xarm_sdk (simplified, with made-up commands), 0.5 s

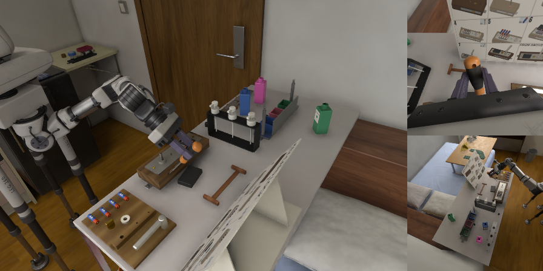R 912 1 181, 71 2 -70, 5 -100 2, 31. Base. Camera 1209 -538 679, -34 73 -59, 93 37 -7
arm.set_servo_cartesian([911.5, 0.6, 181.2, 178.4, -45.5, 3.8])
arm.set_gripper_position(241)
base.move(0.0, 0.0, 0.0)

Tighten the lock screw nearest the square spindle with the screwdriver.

arm.set_servo_cartesian([822.1, 5.1, 236.5, 169.4, -67.3, -8.4])
arm.set_gripper_position(7)
base.move(0.0, 0.1, 0.0)
